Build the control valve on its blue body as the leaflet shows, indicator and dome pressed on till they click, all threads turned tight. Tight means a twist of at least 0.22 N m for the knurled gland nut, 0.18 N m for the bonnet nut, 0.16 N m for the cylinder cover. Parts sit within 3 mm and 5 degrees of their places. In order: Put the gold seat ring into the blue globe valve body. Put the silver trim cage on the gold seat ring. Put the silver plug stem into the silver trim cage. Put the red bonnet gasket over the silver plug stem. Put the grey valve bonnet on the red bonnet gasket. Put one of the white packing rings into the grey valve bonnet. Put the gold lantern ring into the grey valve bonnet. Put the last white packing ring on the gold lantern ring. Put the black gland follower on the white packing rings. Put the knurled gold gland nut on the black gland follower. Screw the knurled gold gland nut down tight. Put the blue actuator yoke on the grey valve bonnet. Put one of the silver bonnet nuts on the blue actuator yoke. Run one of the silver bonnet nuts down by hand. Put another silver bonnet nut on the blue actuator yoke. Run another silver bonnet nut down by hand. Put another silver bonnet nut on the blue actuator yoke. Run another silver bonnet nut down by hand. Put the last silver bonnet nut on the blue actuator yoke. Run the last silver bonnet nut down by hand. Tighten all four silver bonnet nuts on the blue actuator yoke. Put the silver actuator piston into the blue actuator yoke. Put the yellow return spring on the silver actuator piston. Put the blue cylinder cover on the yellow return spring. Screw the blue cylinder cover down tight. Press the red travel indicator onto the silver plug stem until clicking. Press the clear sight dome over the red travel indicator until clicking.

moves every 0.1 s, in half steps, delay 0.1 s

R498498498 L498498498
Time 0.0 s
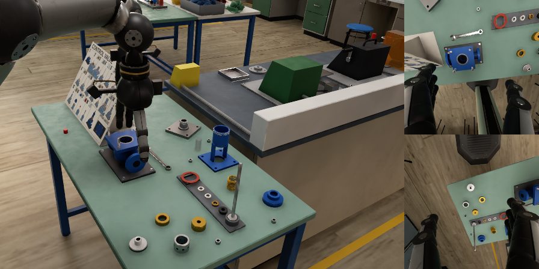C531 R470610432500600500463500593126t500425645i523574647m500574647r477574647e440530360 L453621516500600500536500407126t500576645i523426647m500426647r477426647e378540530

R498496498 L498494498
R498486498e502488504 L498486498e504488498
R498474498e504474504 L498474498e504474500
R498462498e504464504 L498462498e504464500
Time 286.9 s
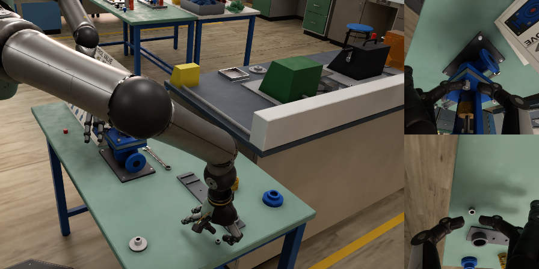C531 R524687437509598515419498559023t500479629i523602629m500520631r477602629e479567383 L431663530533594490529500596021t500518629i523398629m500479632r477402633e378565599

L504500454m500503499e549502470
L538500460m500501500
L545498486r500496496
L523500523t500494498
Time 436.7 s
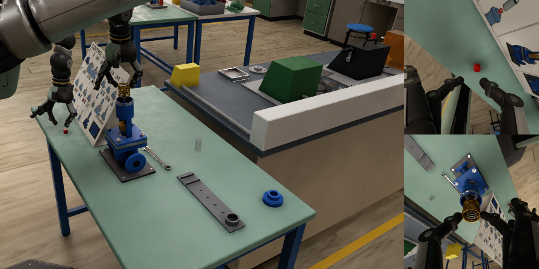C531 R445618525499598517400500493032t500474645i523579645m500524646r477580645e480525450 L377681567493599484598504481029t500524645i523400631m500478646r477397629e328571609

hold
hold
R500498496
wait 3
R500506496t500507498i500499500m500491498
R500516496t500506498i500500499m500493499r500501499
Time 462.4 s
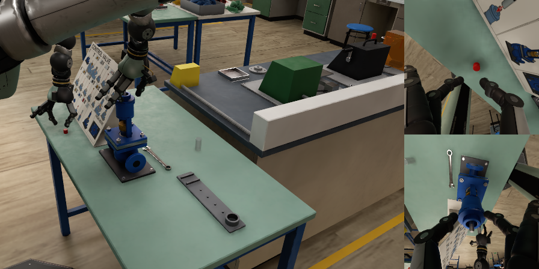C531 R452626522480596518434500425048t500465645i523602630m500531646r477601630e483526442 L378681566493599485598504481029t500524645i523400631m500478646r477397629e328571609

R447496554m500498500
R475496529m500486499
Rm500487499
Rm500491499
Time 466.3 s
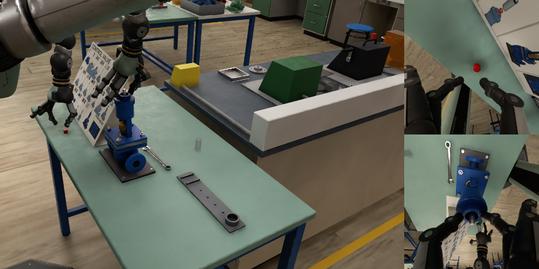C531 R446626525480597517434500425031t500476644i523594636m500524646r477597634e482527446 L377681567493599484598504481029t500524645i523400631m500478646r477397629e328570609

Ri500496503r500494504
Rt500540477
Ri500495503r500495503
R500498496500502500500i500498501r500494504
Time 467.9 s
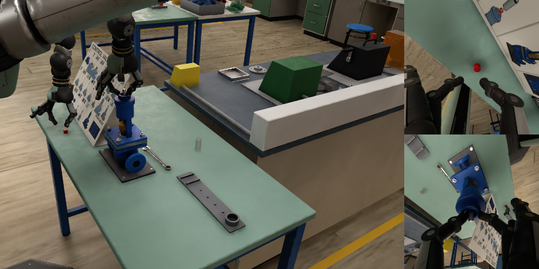C531 R445625525495596526401500483019t500483642i523579645m500519645r477580645e482527446 L377681567493599484598503481029t500524645i523400631m500478646r477397629e328570609

R502500496500492500500
hold
Rr500499500
hold
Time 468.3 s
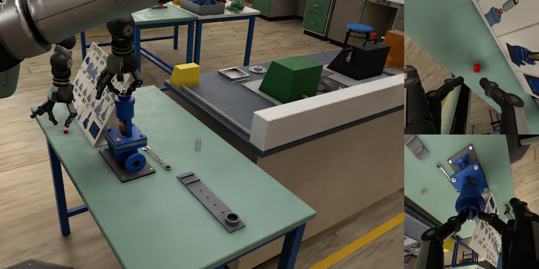C531 R445625526494596527402499481020t500482642i523577645m500520645r477579645e483527445 L377681567493599484598504481029t500524645i523400631m500478646r477397629e328571609

hold
R504506494498512498500
R506512492496524498500
R508512492496518500500
hold
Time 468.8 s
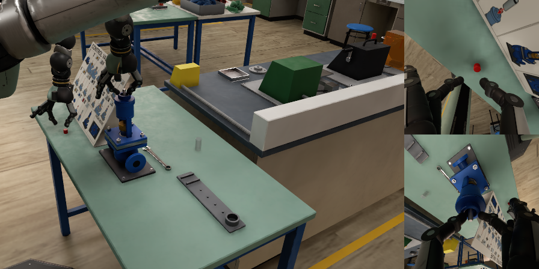C531 R445625526497596527400500490020t500482642i523577645m500520645r477578645e482527447 L377681567493599484598503481029t500524645i523400631m500478646r477397629e328570609

R508512490498502498500
hold
hold
R506512490498514500500
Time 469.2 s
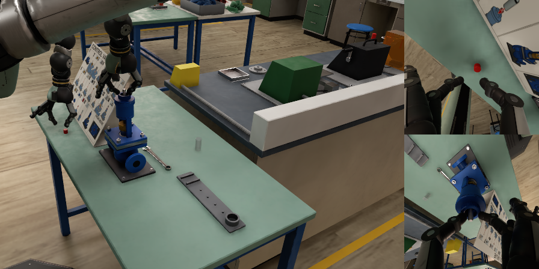C531 R445625526498596527400500493020t500482642i523577645m500520645r477578645e482527446 L377681567493599484598503481029t500524645i523400631m500478646r477397629e328571609

R506512490498528500500
R506512490498536498500
R504512490496538498500e491496530
R504512490496538498500e488494531
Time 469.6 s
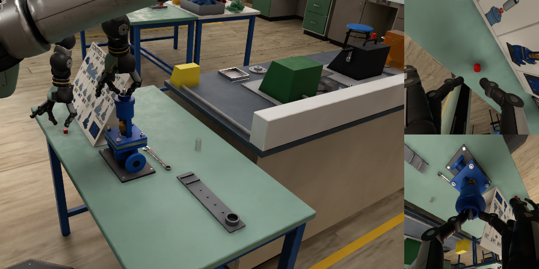C531 R445625526502596527400499509020t500482642i523577645m500520645r477578645e482527448 L377681567493599484598503481029t500524645i523400631m500478646r477397629e328571609

R504512490498538498500e491498528
R504512490498538500500
R504512490498538500500
R504512492498538498500
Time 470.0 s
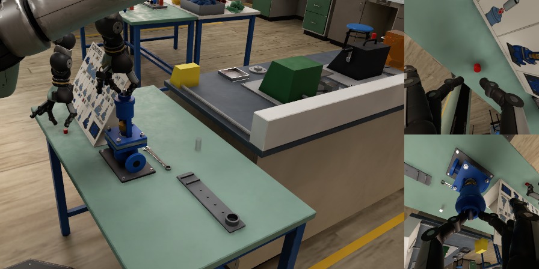C531 R445625526509596525407499537020t500482642i523577645m500520645r477578645e480526453 L377681567493599484598504481029t500524645i523400631m500478646r477397629e328570609

R504512492498536498500
R500500496500496500500
hold
hold
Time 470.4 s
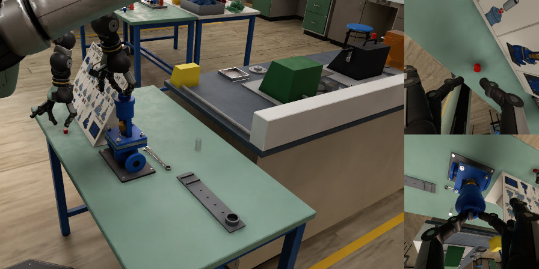C531 R445625526513596524413500549020t500482642i523577645m500520645r477578645e479526456 L377681567493599484598503481029t500524645i523400631m500478646r477397629e328571609

R500500496
hold
hold
R502504494500510500500
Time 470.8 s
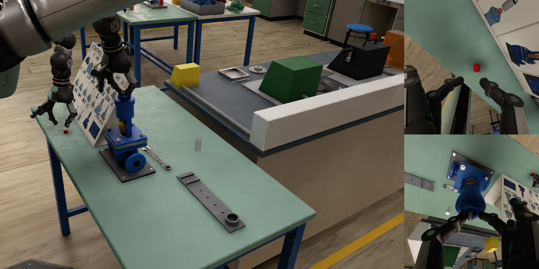C531 R445625526512596524412499548020t500482642i523577645m500520645r477578645e479526455 L377681567493599484598504481029t500524645i523400631m500478646r477397629e328570609

R502510494498520500500
R502510494498516500500
R502510494498508500500
hold
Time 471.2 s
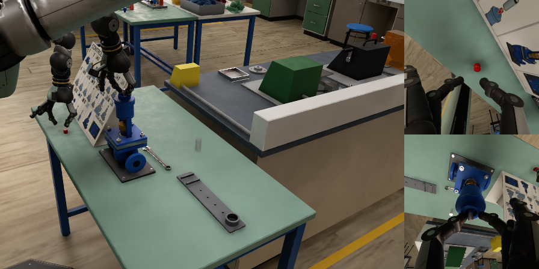C531 R445625526514596523416500555020t500482642i523577645m500520645r477578645e478526457 L377681567493599484598503481029t500524645i523400631m500478646r477397629e328570609

hold
R500500498500500500500
hold
hold
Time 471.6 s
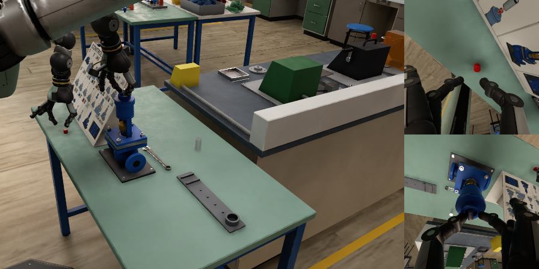C531 R445625526514596523416500554020t500482642i523577645m500520645r477578645e478526457 L377681567493599484598504481029t500524645i523400631m500478646r477397629e328570609

hold
R498498498500500500500
hold
hold
hold
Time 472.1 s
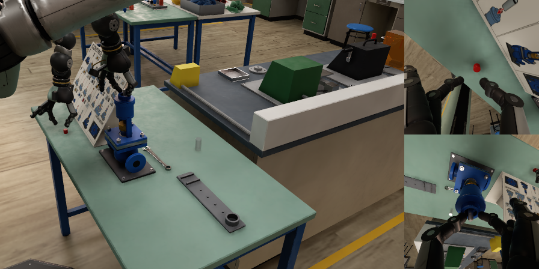C531 R445625526514596523416500554020t500482643i523577645m500520645r477578645e478526457 L377681567493599484598504481029t500524645i523400631m500478646r477397629e328570609

hold
Rt500530482i500503499m500451464r500503499
Rt500514493i500512493m500471485r500511495
Rt500492501i500518489m500501499r500520488
Rt500484502i500516490m500513501r500518488
Rt500482503i500513491m500517502r500515489
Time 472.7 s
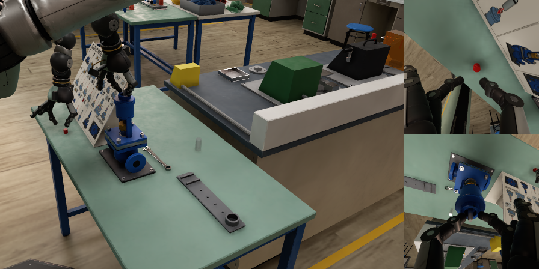C531 R445625526514596523416500554021t500481643i523586641m500519645r477587641e478526458 L377681567493599484598504481029t500524645i523400631m500478646r477397629e328570609

Rt500481502i500509493r500509493
Rt500491501i500507494m500506501
R500500496t500498500
Rt500502500
